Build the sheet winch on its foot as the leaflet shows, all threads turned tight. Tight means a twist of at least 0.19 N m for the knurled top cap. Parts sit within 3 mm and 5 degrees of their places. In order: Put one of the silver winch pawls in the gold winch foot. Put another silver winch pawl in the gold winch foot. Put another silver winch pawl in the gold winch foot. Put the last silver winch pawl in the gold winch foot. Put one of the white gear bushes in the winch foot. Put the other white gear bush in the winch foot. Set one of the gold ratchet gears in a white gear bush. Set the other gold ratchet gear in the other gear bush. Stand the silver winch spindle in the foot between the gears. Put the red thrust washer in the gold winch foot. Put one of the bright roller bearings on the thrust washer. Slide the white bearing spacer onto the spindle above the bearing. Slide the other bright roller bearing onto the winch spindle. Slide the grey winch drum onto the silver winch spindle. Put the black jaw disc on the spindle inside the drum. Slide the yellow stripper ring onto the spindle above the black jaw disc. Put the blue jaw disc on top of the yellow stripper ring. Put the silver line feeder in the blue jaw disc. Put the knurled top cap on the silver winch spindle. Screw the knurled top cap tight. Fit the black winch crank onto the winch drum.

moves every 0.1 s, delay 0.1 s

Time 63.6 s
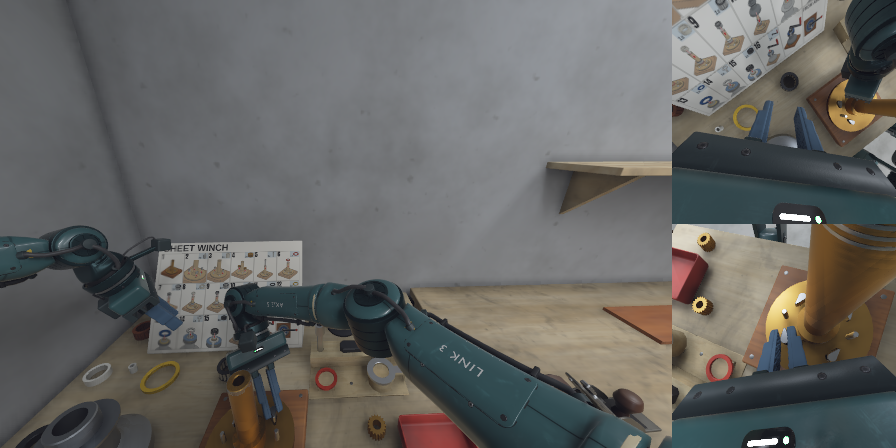C520 R471623320537576447417501444011e516560316 L416589344530591529569500428030e384524256 E482519

R500504500
R500505500
R500505500
hold
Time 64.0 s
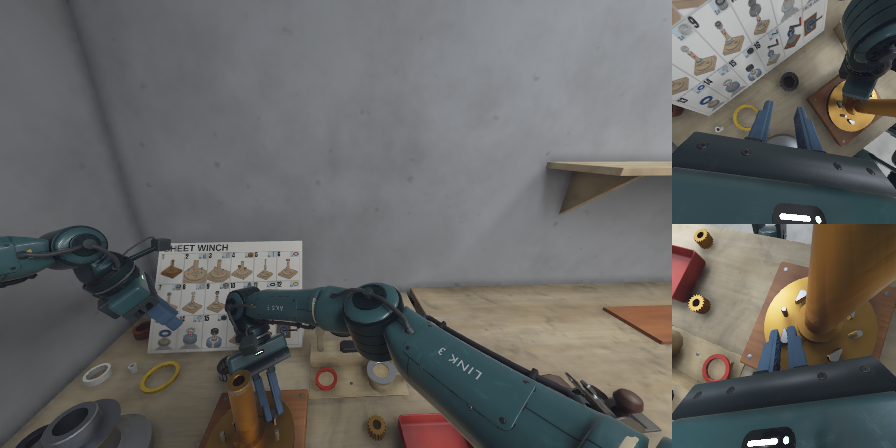C520 R471625320537576447417501444011e515561316 L416589344530591529569500428030e384524256 E482519

hold
R500500500500500500510
R500500500500500500505
hold
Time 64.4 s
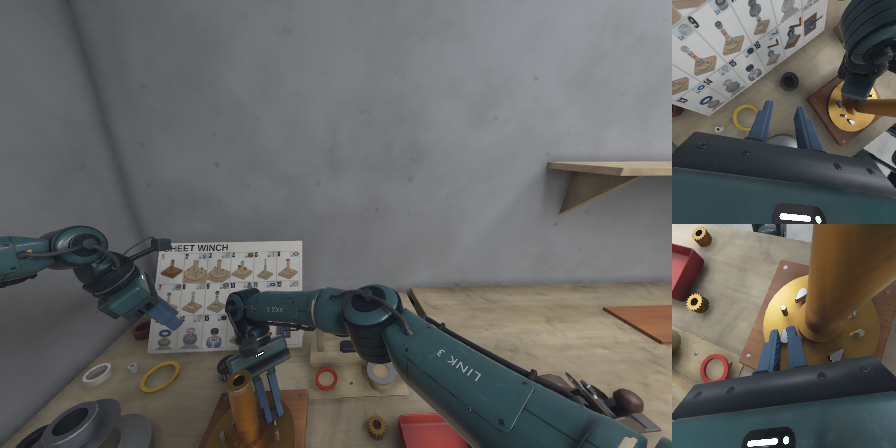C520 R471625320537576447417501444012e515561316 L416589344530591529569500428030e384524256 E482519

hold
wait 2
R498493502 L493505502501498499503
R497486504 L485512504501496498500
R497485504500502500500 L475520507502493497500
